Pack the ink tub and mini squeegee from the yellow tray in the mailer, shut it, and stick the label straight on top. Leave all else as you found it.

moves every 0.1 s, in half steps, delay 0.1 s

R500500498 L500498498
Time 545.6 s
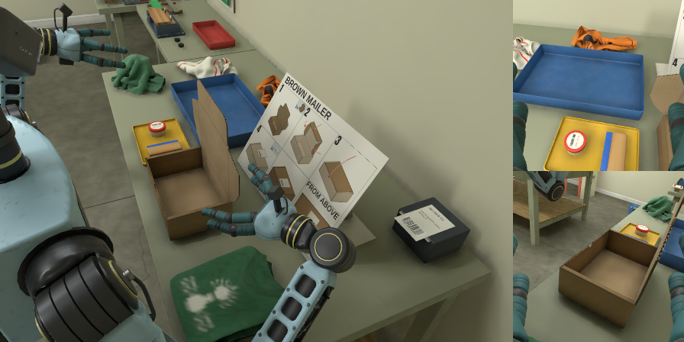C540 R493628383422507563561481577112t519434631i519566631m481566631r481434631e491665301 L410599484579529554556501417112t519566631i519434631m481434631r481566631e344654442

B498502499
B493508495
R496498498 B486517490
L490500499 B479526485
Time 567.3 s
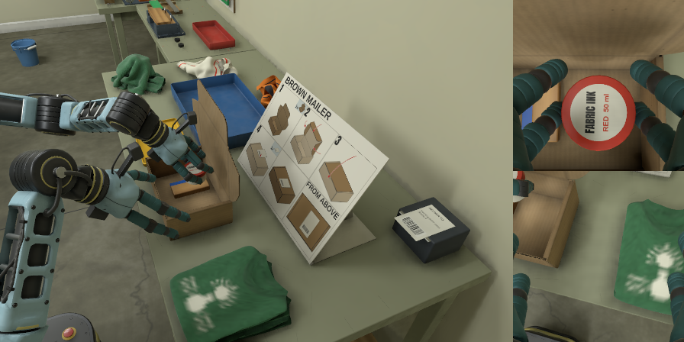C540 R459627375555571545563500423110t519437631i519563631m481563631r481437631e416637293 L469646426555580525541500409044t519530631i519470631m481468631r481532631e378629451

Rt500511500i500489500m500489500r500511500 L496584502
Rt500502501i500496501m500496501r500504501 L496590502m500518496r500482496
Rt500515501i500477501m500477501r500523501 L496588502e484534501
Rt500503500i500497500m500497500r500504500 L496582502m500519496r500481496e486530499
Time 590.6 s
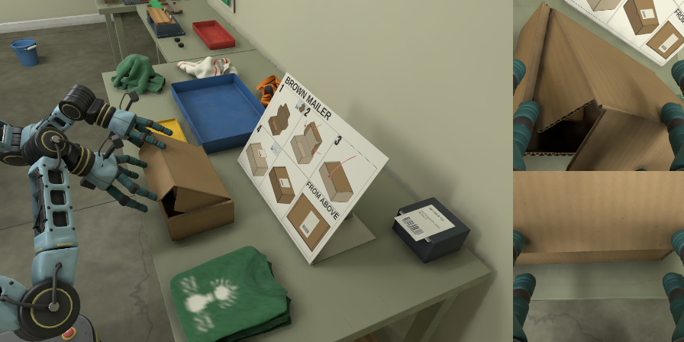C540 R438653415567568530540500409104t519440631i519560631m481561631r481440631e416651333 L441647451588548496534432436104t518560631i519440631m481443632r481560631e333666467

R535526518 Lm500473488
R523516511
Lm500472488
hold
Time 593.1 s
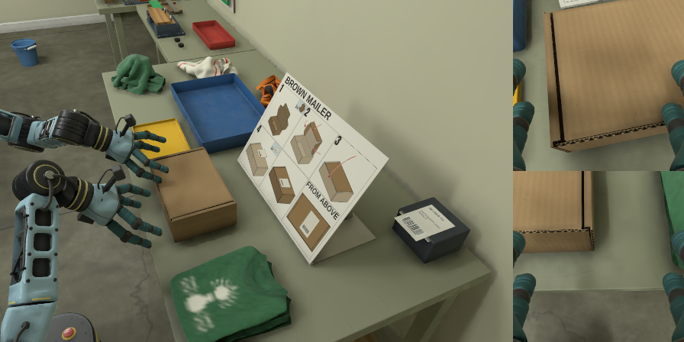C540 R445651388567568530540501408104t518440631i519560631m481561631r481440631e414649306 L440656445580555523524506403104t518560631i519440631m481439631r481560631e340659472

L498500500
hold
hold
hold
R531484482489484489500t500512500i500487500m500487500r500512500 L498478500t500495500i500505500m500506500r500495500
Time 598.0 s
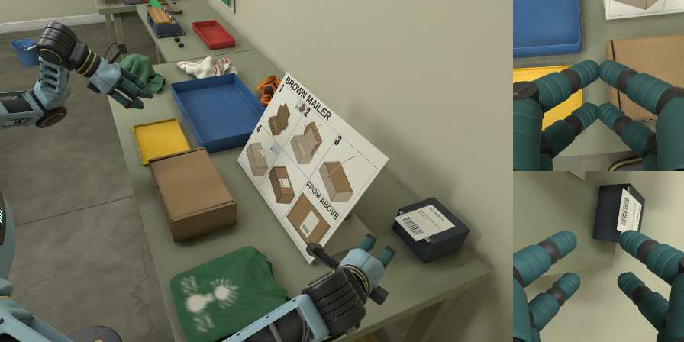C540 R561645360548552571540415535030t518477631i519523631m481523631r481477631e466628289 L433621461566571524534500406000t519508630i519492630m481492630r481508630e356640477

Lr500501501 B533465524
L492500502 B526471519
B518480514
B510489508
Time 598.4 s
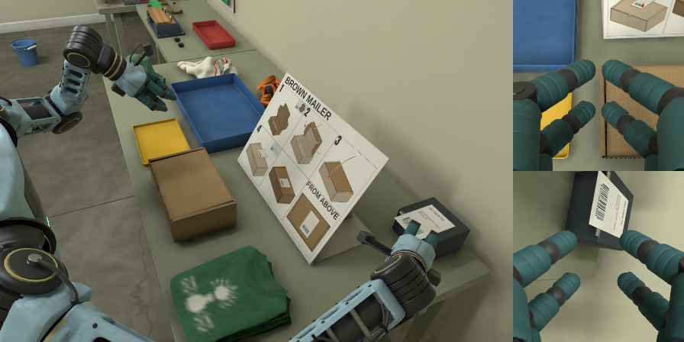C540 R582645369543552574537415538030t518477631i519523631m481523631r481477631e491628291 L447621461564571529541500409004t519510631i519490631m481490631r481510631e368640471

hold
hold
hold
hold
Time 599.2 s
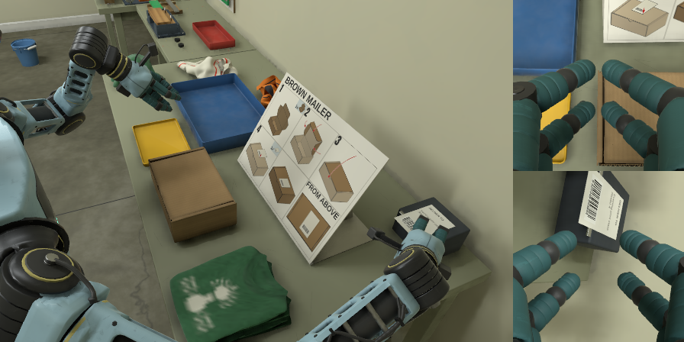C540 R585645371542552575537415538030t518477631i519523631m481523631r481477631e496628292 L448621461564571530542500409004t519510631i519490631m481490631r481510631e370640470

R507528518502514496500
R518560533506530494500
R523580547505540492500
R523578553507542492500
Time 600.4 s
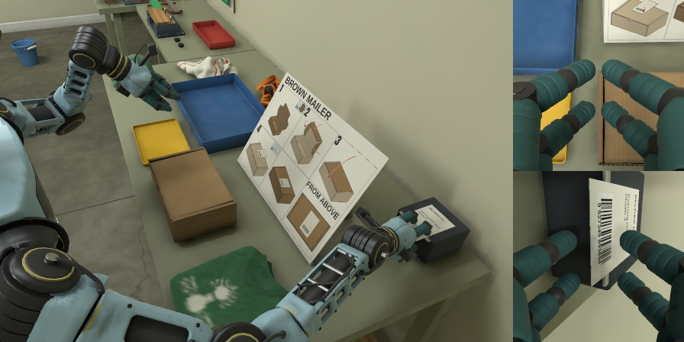C540 R592662392570546555543412520030t518477631i519523631m481523631r481477631e496637310 L448621461564571530542500409004t519510631i519490631m481490631r481510631e370640470

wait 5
R498498498
hold
hold
Rt500506500i500495500m500495500r500505500
hold
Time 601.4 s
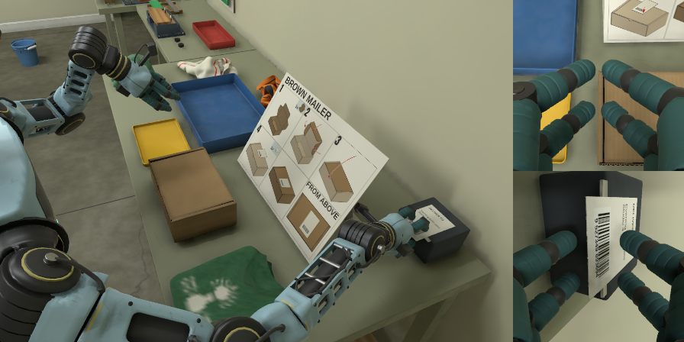C540 R591662394570546554543412519030t518477631i519523631m481523631r481477631e496637312 L448621461564571530542500409004t519510631i519490631m481490631r481510631e370640470

Rt500506500i500495500m500495500r500505500
Rt500506500i500495500m500495500r500505500
Rt500506500i500495500m500495500r500505500
Rt500506500i500495500m500495500r500505500
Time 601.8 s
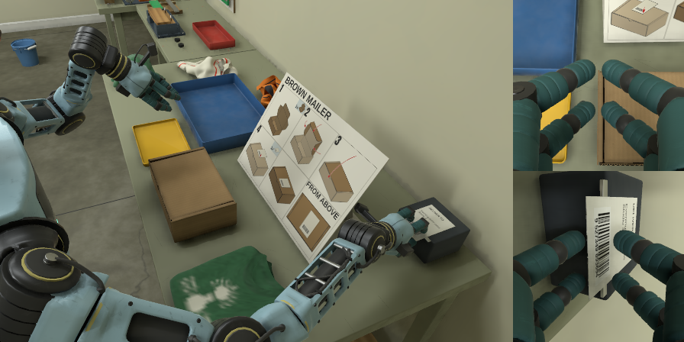C540 R591662394570546554543412519018t518484631i519518631m481518631r481482631e496637312 L448621461564571530542500409004t519510631i519490631m481490631r481510631e370640470

Rt500506500i500495500m500495500r500505500
Rt500506500i500495500m500495500r500505500
Rt500506500i500495500m500495500r500505500
Rt500505500i500495500m500495500r500505500
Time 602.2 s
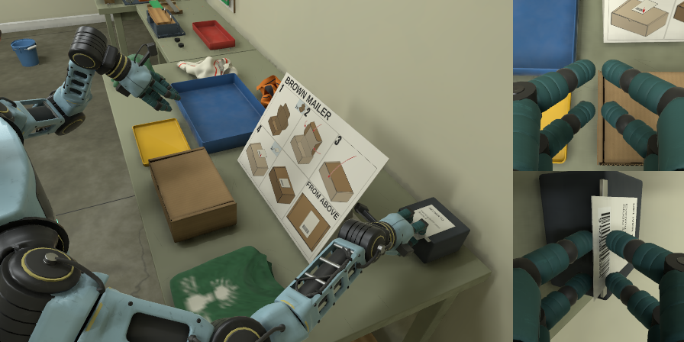C540 R591662394570546554543412519005t518491632i519512631m481512631r481488631e496637312 L448621461564571530542500409004t519510631i519490631m481490631r481510631e370640470

R502494494i500495500m500499500r500505500
R509486483t500501499i500495500r500505500
R512472471t500505498i500495498m500493497r500504498
R514458461t500511495i500487493m500485493r500512494
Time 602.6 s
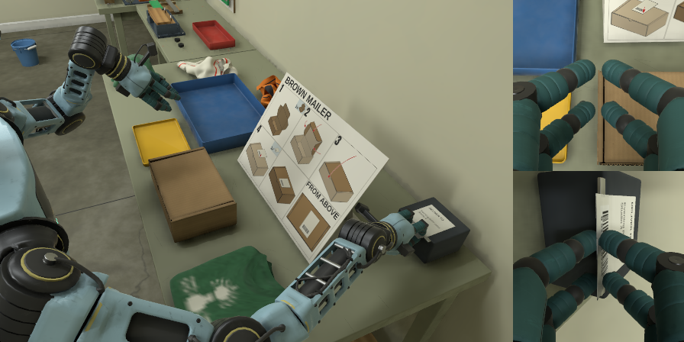C540 R592661393570546554543412519000t518494632i519508632m481511632r481493631e496637311 L448621461564571530542500409004t519510631i519490631m481490631r481510631e370640470

R509444453t500516491i500479487m500477488r500518488
R503436448t500516491i500476486m500478488r500521487
R485436445500500502500
R460440442498500504500
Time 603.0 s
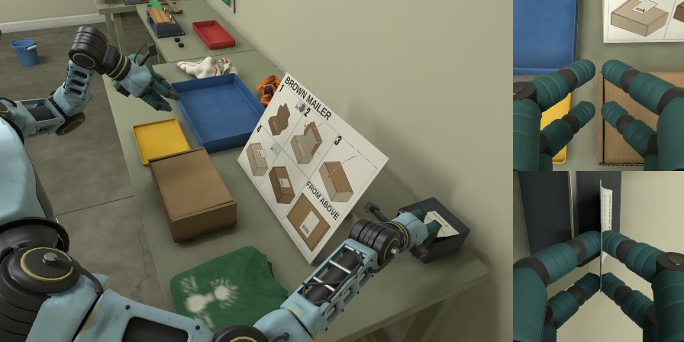C540 R594653386570546554543412519000t518496631i519508631m481507630r481495630e497634306 L448621461564571530542500409004t519510631i519490631m481490631r481510631e370640470

R436446438497500508500i500477486e487472413
R420450433495500510500e478464401
R426460442
R452476465496498506500
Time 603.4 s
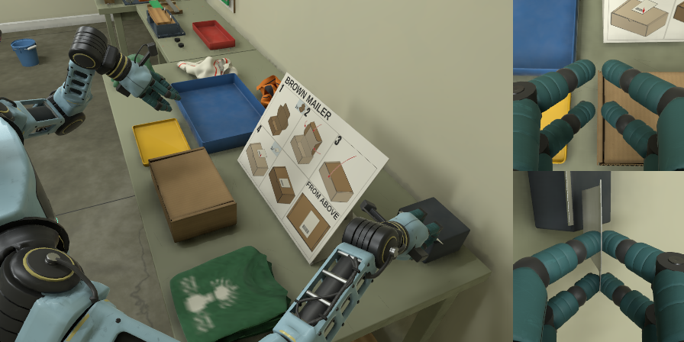C540 R586643375569549553546414520000t519497630i519507631m481506630r481495630e495629291 L448621461564571530542500409004t519510631i519490631m481490631r481510631e370640470

R479490487
hold
hold
hold
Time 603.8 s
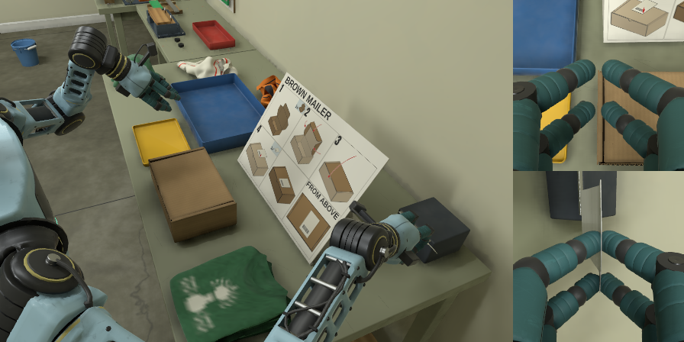C540 R580640371567552553548415522000t519497630i519507631m481506630r481495630e493626285 L448621461564571530542500409004t519510631i519490631m481490631r481510631e370640470

hold
B495505497
B488514491
B480524485
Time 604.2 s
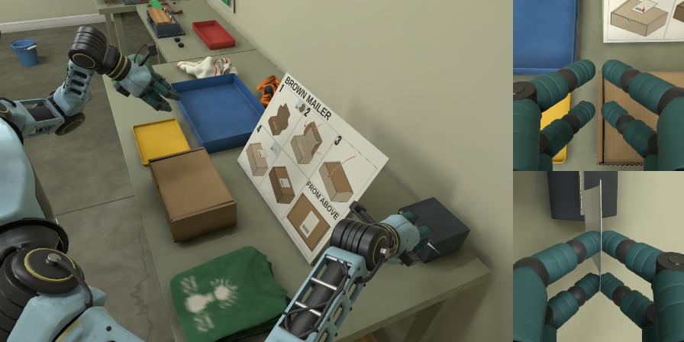C540 R580641370567552553549415522000t519497630i519507631m481506630r481495630e492626285 L448621461564571530542500409004t519510631i519490631m481490631r481510631e369640470

B472533481
B466540477
B462544473
B460547471
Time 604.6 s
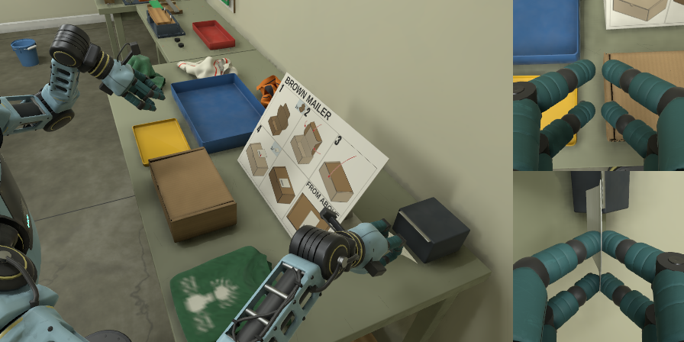C540 R562640364570552549549415519000t519497630i519507631m481506630r481495630e471626283 L436621461566571526537500407004t519510631i519490631m481490631r481510631e358640475

B460548471
B461546473
B464542475
B470536478
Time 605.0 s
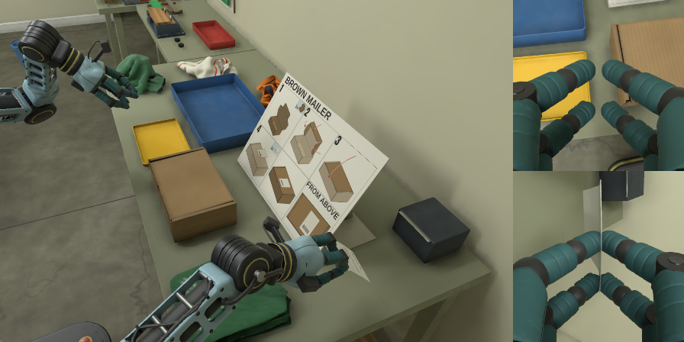C540 R537640355574552543551415515000t519497630i519507631m481506630r481495630e439626282 L419621463568571520529500404004t519510631i519490631m481490631r481510631e344640483

B476529483
B483519489
Ri500476485r500519489 B492509494
hold
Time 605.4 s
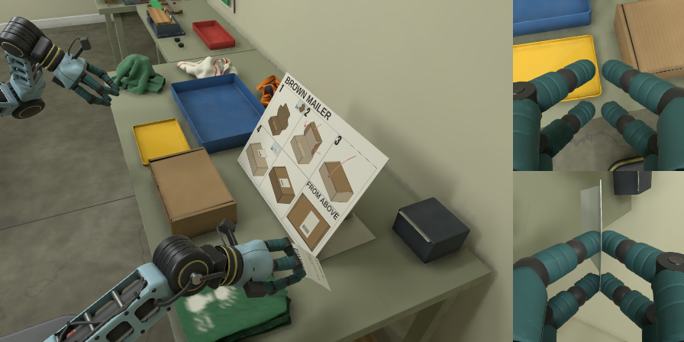C540 R520640351576552538551415512000t519497630i519507631m481506630r481495630e419626284 L408621465569571517524500403004t519510631i519490631m481490631r481510631e334640489

hold
hold
hold
hold
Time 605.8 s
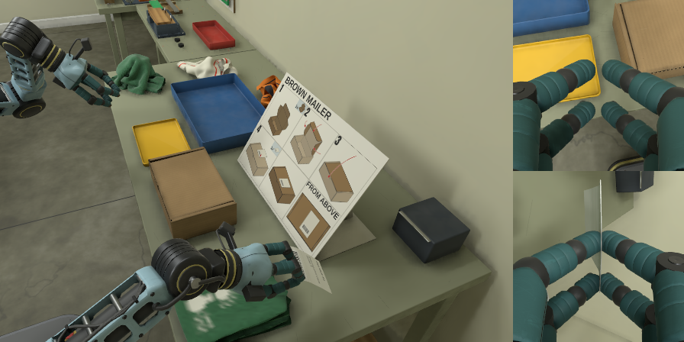C540 R520641350576552538552415512000t519497630i519507631m481506630r481495630e418626283 L409621465568571517523500403004t519510631i519490631m481490631r481510631e334640490

hold
hold
R472496532500498500500 L514506501500504502500e496490506
R442492564500494500500 L526510502500508504500e495480512
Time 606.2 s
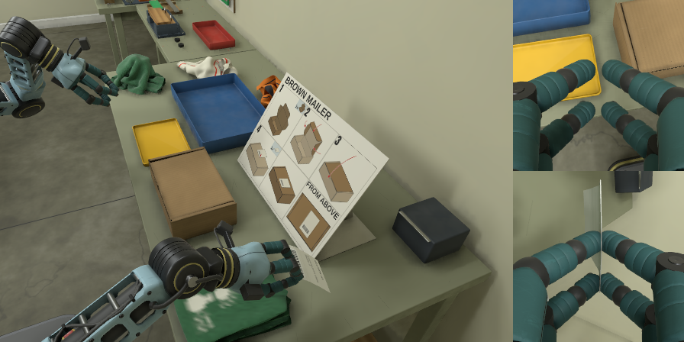C540 R520640350576552538552415512000t519497630i519507631m481506630r481495630e417626283 L409621465569571517523500403004t519510631i519490631m481490631r481510631e334640490

R421490587500492500500 L532512506500512506500e493472516
R416490593500492500500 L537514508500514506500e495472514
R416490595500492500500 L539514508500514506500e502482508
R416492595500492500500 L538516506498514506500
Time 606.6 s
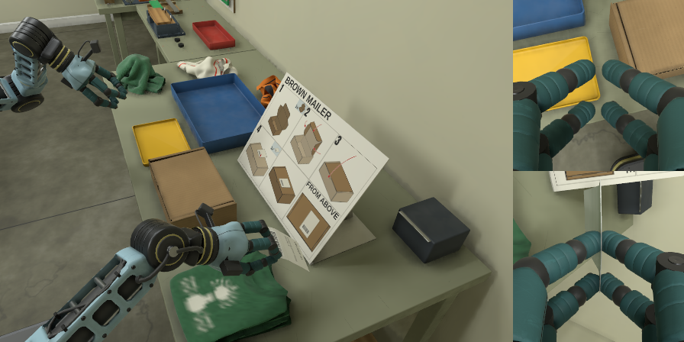C540 R509639362575552541551415514000t519497630i519507631m481506630r481495630e418627284 L414623465567573513518501402004t519510631i519490631m481490631r481510631e333636492

R416492595500492500500t500514493 L538516504498514506500
R416492595502490500500 L538514504500512506500
R416490595502490500500 L538514504500512506500
R416490593500492500500 L538514506500512506500
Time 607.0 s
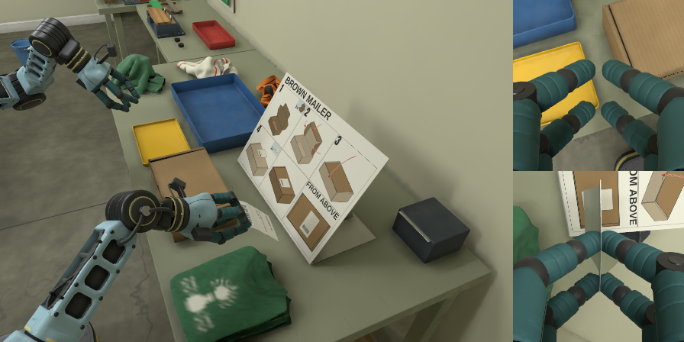C540 R494638379573552544550415516000t519497631i519507631m481506630r481495630e420631289 L421626466565576507510501400004t519510631i519490631m481490631r481510631e336635491

R416490593500492500500 L540514505500514504500
R416492593500492500500e522518567 L540516505500514504500
R416490593500492500500e523514573 L538516504500514506500
R416490595500492500500e521514579 L538514504500512506500
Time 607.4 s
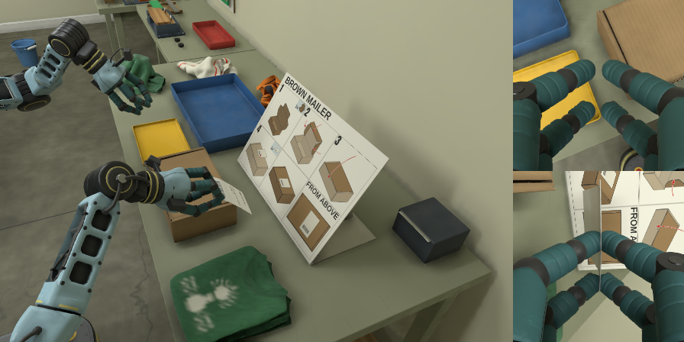C540 R480637395571552548549415519000t519496631i519507631m481506630r481495630e424635300 L428629467562579502502502400004t519510631i519490631m481490631r481510631e340635490

R416490593502490500500e517514585 L538514504500512506500
R416492593502490502500e513512587 L538514504500512506500
R416492593500490500500e510508592 L538514504500514504500
R419492589500492500500e506504590 L536512504500512504500
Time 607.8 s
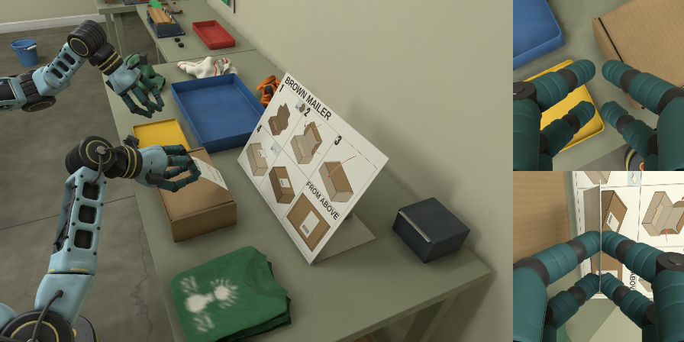C540 R465635412568552551549415521000t519496631i519507631m481506630r481495630e427637314 L436632468558581498494501400004t519510631i519490631m481490631r481510631e345634488

R442492562500494500500 L526508502500508502500
hold
hold
R496498498i500475484m500481489
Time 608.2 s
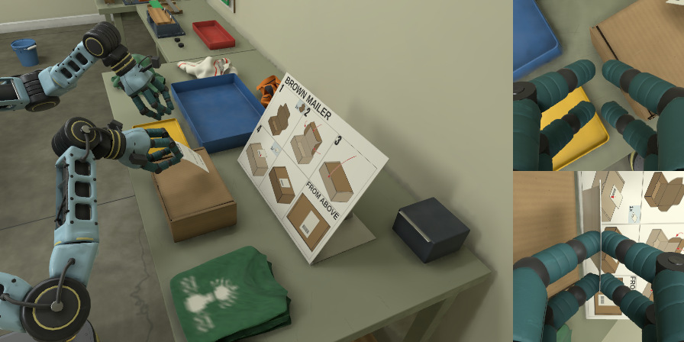C540 R455634424567552553548415523000t519496631i519507631m481506630r481495630e427638326 L441634469556583494488501401004t519510631i519490631m481490631r481510631e349633486

hold
hold
hold
R500500498
L498498496
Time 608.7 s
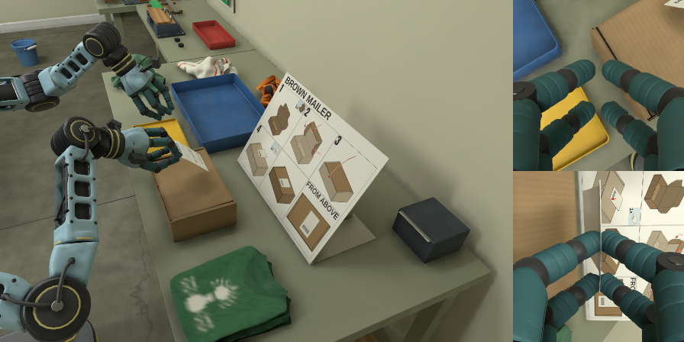C540 R455634424566552554548415523000t519496631i519507631m481506630r481495630e427638326 L441634469556582494488501401004t519510631i519490631m481490631r481510631e349633486

hold
R500500498
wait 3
R519512489495500510500 L515498487502514500500
R535528482491502519500r500518490 L531498476502530500500
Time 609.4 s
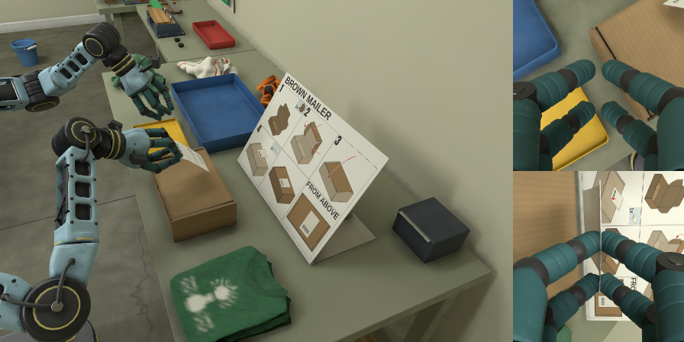C540 R455635424566552554548415523000t519496631i519507631m481506630r481495630e427638326 L441634468556582494488501401004t519510631i519490631m481490631r481510631e349633486

R537546482491502517500 L544498469502540500500
R523556489495500510500 L546500467500542500500
R499554490 L546504463500540500500
R481548489 L548508459502538500500
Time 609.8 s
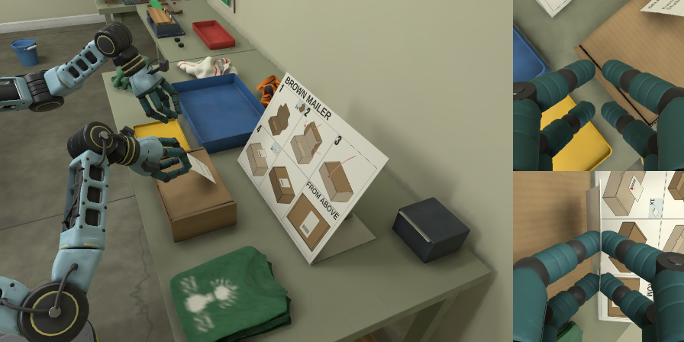C540 R460642422562560551555421526000t519496631i519507630m481506630r481495630e427639324 L447634464554583484469502405004t519510631i519490631m481490631r481510631e355631483

R471544488 L551514453502532500500
R473544488 L555524446502526498500
R479544489 L558536436500518498500
R483540491 L562544428500512498500
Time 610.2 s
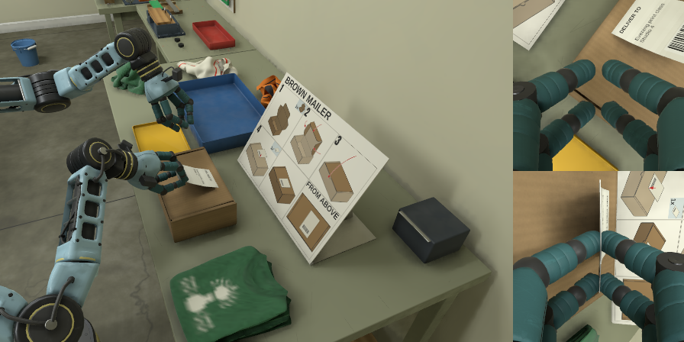C540 R457650420561560551556421526000t519496631i519507630m481506630r481495630e425643320 L456637456549583474450502414004t519510631i519490631m481490631r481510631e363628477

R488528495 L563552420
L561556418
L551556421
L538552430
